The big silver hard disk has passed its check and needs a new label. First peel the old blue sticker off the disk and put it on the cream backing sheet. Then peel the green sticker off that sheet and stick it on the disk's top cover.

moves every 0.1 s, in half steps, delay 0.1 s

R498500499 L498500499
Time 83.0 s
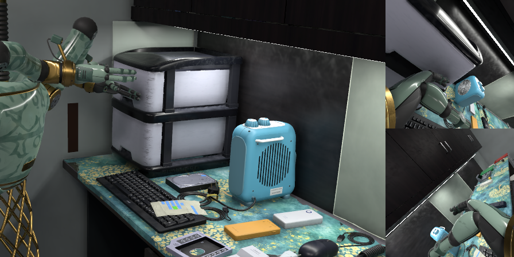C515 R457554586561503579579507439080t513490603i518589604m503590605e401540516 L454585672573511433439468428081t513510603i518411604m503411605e422535653

Lm500501500
Li498500500m500516499
Li496500500m500537488
Li496500500m501548468
Li497500500m502538463
Lm502518471
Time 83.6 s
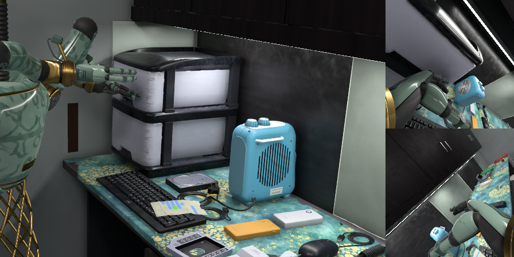C515 R457554586561504579579508439080t513490603i518589604m503590605e401540516 L454585672573511433439468428070t513510603i515411604m504445594e422535653

hold
Lm500502494
Lt500499500m500500496
L495510489509512494500t500492501i499508501
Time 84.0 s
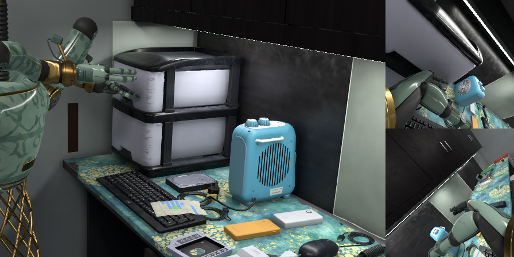C515 R457554586561504579579508439080t513490603i518589604m503590605e401540516 L454585672573511433439468428060t513510603i513411604m505464565e422535653

L494526475521530487500t500489498i499511497
R496500499 L496540466533540484500t500486492i500513493
L500548459539540482500t500487487i500512486
L503552452543536481500t500490488i501510489
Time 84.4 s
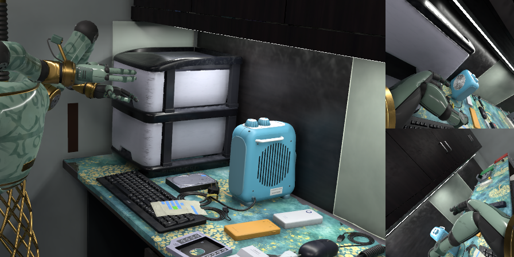C515 R457554586561504580579508439080t513490603i518589604m503590605e401540516 L453592666558518421422487439040t513497600i513425600m505463563e422540662

L504552450546532478500t500489493i500510494
L506550449548528478500t500490497i501510498
L510550448550524477500t501489499i501511500
L514550449552520477500t500496499i500503499m500500499
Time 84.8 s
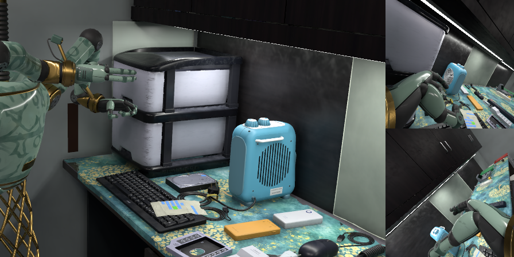C515 R457554586561504579579508439080t513490603i518589604m503590605e401540515 L454604655544538419410518460022t513485591i514438592m505463563e425546667

L517550453552516477500t501490497i502509496m500500497
L522548455554510476500t500498500i500503500m500500499
L527546458554506476500t501499500i501505499
L532542461554502476500t501492498i502512496m500500499
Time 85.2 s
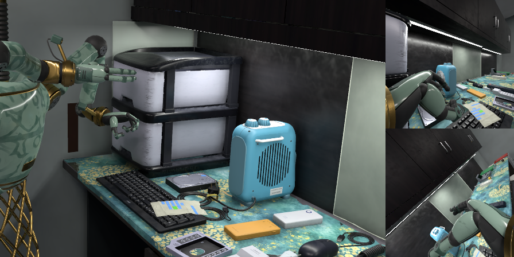C515 R457554586561504579579508439080t513490603i518589604m503590605e401540516 L459615646544557431412543479010t514477589i515445589m505463561e427550669

L533540467554498476500t501500500i500501500m500500501
L535538475554494476500t501492497i501506498m500500499
L538538480554488476500t500503502i499492504m500500502
L541536490554484478500
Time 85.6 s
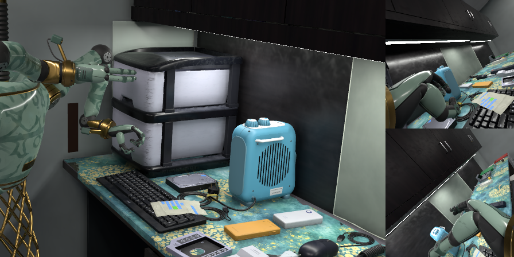C515 R457554586561504579579508439080t513490603i518589604m503590605e401540516 L468626640559572462423564502003t515473589i516451589m505463561e432561672

L545534499553480481500
L551532508551476483500
L555530515550472488500
L562526524548468494500t500501500
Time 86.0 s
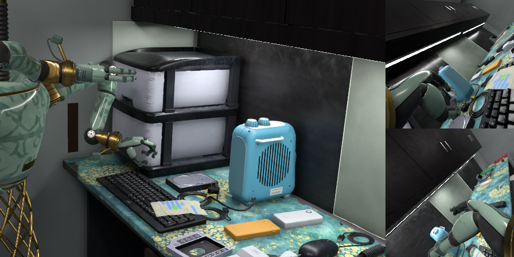C515 R457554586561504579579508439080t513490603i518589604m503590605e401539516 L478633641570571496430570515010t515476591i515444592m505463563e437570672

L566524533546464501500
L570522542544462510500
L572518550540462519500
L573512554535462526500
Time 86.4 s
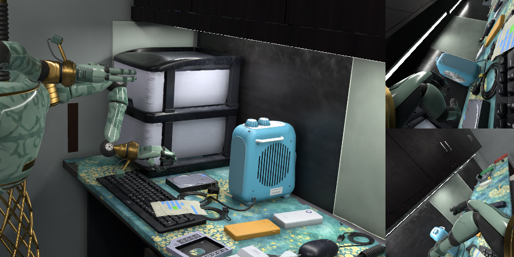C515 R457554586561504579579508439080t513490603i518589604m503590605e401539516 L493639650564566539424562520011t514477591i515444592m505463563e445575663

L572506557532464531500
L570504557528468538500
L566502560525470543500
L559498556521474542500
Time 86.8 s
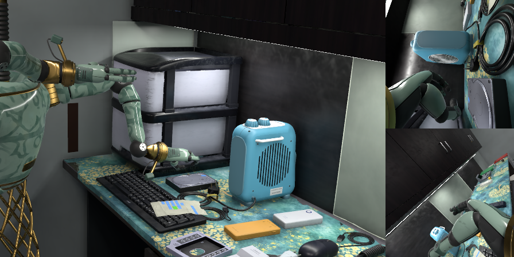C515 R457554586561504579579508439080t513490603i518589604m503590605e401539516 L508642664533564569408537510011t514477591i515444592m505463563e449574654

L550494545517482537500
L543492539514486534500
L529492526508492523500
hold
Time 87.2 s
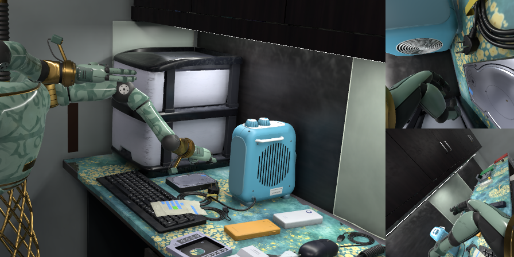C515 R457554586561504579579508439080t513490603i518589604m503590605e401539516 L518643675501560580400507496011t514477591i515444592m505463563e452581646

hold
hold
hold
L496496499
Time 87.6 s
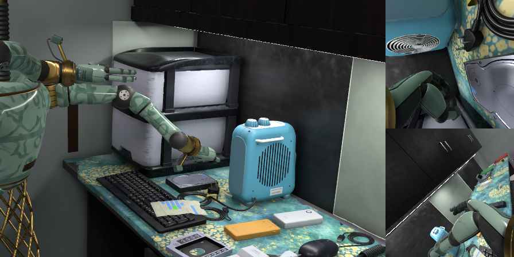C515 R457554586561504579579507439080t513490603i518589604m503590605e401539516 L520642677498559581400503496011t514477591i515444592m505463563e452583645

L494496499
L491494498
hold
hold
